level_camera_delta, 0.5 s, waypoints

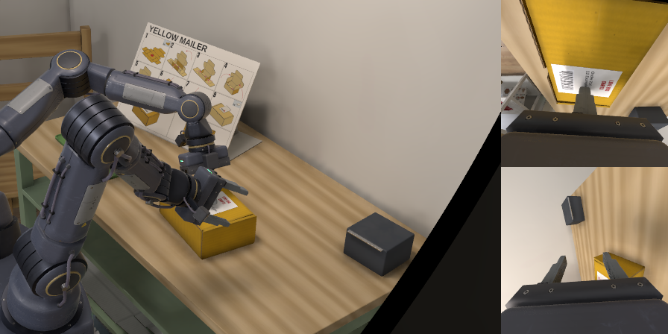R 25 972 1454, 72 53 44, -44 85 -28, 70. L -24 1062 1612, 23 90 -37, 85 0 53, 0. Base. Camera 1161, 3 51 86, 100 -7 0

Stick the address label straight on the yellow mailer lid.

R499500500500500500500 L471509482500500500500 B500500500
